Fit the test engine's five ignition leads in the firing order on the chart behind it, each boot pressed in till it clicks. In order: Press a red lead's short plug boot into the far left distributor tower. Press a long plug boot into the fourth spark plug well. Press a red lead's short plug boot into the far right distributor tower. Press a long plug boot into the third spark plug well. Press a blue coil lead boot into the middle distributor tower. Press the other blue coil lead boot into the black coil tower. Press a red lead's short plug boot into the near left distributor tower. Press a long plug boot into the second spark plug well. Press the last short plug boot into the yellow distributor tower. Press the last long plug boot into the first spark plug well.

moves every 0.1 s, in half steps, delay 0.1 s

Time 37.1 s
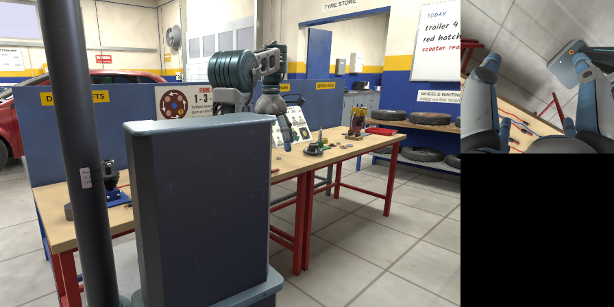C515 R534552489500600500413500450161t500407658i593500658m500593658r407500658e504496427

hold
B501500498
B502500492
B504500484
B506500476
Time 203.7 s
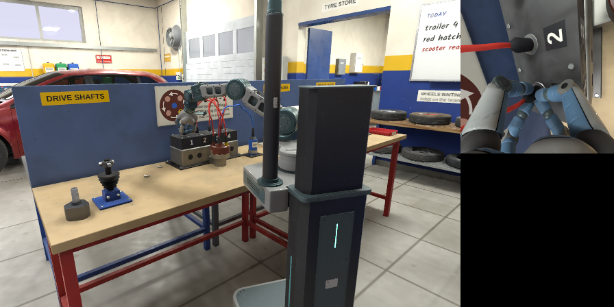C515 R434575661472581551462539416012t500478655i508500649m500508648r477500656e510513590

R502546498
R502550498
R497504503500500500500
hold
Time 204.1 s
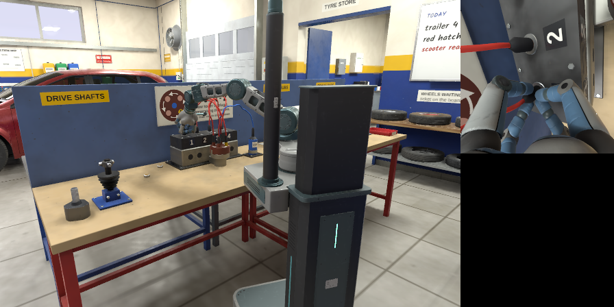C515 R434575661471581552461539417012t500477654i508500649m500508648r477500656e511513590

hold
hold
hold
hold
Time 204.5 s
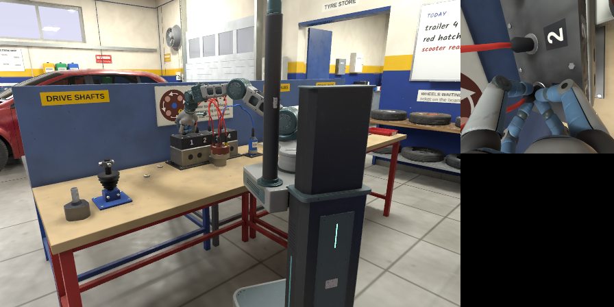C515 R433575661471580552461540417012t500477654i508500649m500508648r477500656e511512589

R498502500t500528483i474500478m500474479r543500467
R500498500t500514493i487500491m500487491r522500488
R500496500495500497500t500499500i501500500m500501500r499500500
R500494500491500496500t500498500i502500500m500502500r498500500
R498492502488500494500
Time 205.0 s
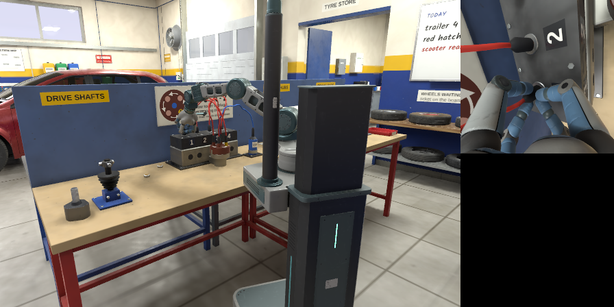C515 R434575661472581551461539417015t500476655i510500650m500509649r476500656e511512589

R498492502488500494500i500500499m500500499
R498494502493500495500
hold
Rr501500499
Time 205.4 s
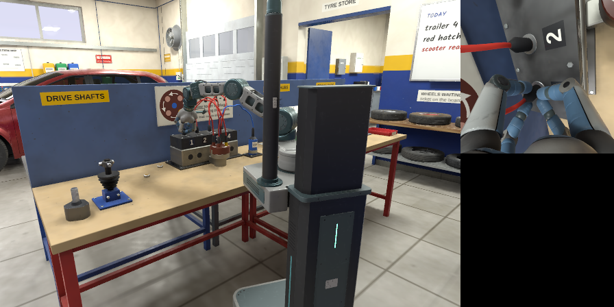C515 R434574661475586545463534414019t500474655i512500650m500512649r474500657e508513591

hold
R500498500t500501499r502500499
R500494498498500500500
R501492496r502500499
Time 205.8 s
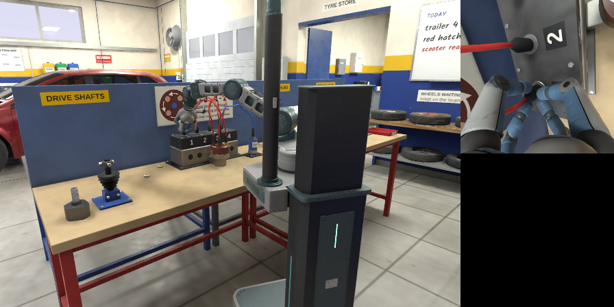C515 R434574661475586545463534414019t500474655i512500650m500512649r473500656e508513591

R504490491498500498500r502500499
R508488488r501500500
R509482484t500500501i507500503m500507503r498500501
R512480481t500498502i512500505m500512505r496500501
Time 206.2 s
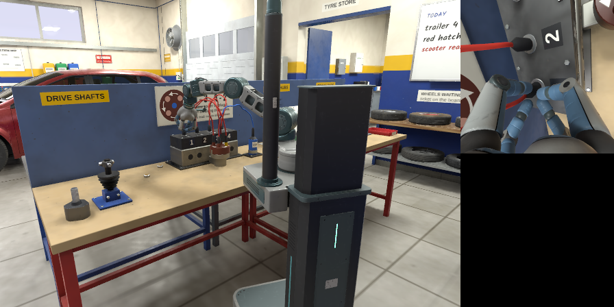C515 R435571659476587544463533413018t500475654i512500650m500512649r475500655e508511591

R518480469496500499500t500496502i514500506m500514506r496500501
R521484456491502496500t500496502i511500505m500511505r497500501
R516484437486502493500i507500503m500508504r498500501
R503480421484500493500i504500502
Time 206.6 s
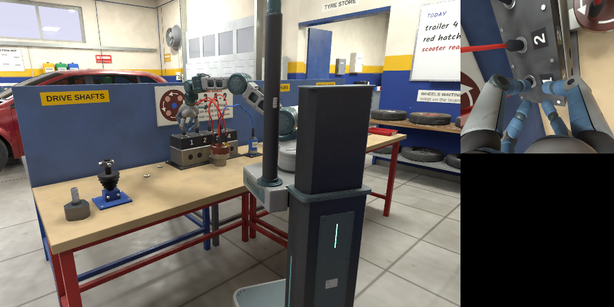C515 R438567651477589540463530412036t500471656i526500656m500526656r471500657e512507588

R476468421488500494500t500499501i503500501
R452458433497500497500e450496462
R436460451506500501500m500501500e442506462
R438468469512500506500
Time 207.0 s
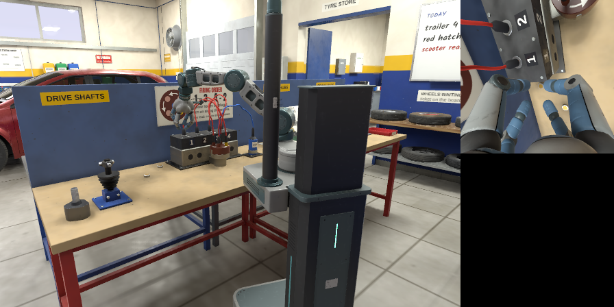C515 R432560636480591535464527411040t500470658i529500657m500529657r471500657e508503581

R454478486513500505500
R468488493513500505500
R481496496
hold
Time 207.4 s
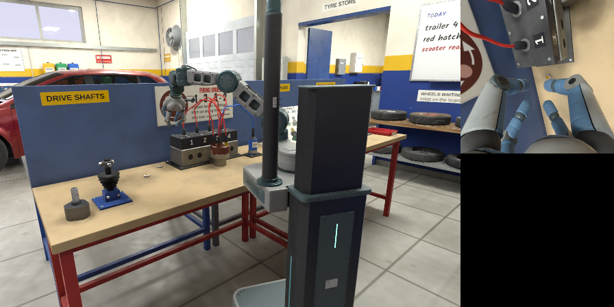C515 R422556633476587543462533413041t500470658i530500657m500530657r471500657e500504575

hold
R500500500
hold
hold
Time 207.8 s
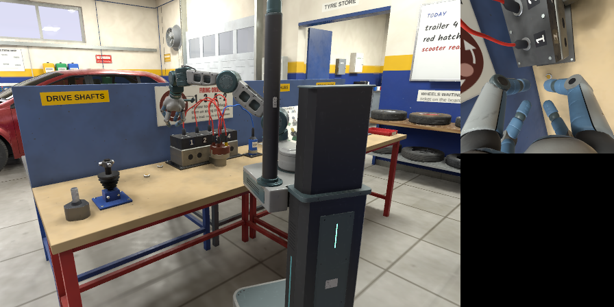C515 R422556633476587544462533414041t500470658i530500657m500530657r471500657e500504575

hold
hold
hold
hold
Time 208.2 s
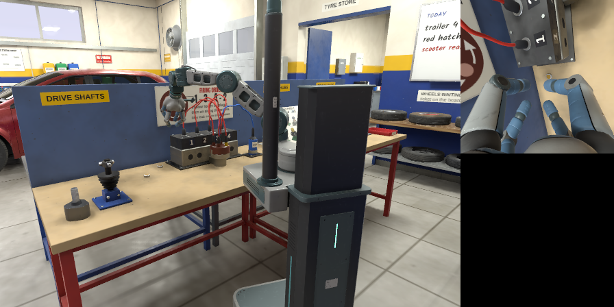C515 R422556633476587544462533414041t500470658i530500657m500530657r471500657e500504575

done
